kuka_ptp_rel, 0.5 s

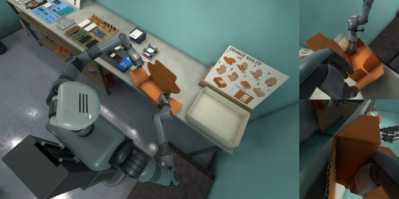R joints 6 45 -39 115 7 -26 -38, 584 -134 837, 87 -13 -48, 14 99 0, 0, tips 14 41 122, 24 55 124, 6 55 124, -13 55 120. L joints 46 52 -28 82 110 -82 -72, 606 187 935, 9 -24 -97, 13 96 -23, 27, tips 17 -25 123, 25 -68 124, 6 -69 124, -15 -69 121. Torso joints 615. Base. Camera 55 -236 1775, 41 19 -89, 59 -80 10

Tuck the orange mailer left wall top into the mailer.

R: PTP_REL {A1 -0.13, A2 0.25, A3 0.13, A4 0.25, A5 0.12, A6 0.08, A7 0.07}
L: PTP_REL {A1 -8.46, A2 -0.93, A3 4.40, A4 -6.34, A5 5.42, A6 1.74, A7 -14.73}
L: GRIP(31.0)
L: SET_thumb({thumb_x -0.1, thumb_y 1.9, thumb_z 0.0})
L: SET_index({index_x -0.1, index_y -2.0, index_z 0.0})
L: SET_middle({middle_x 0.0, middle_y -1.3, middle_z 0.2})
L: SET_ring({ring_x 0.1, ring_y -2.1, ring_z 0.0})
SET_torso({t1 -0.9})
SET_base({forward 0.0, left 0.0, turn_left 0.05})
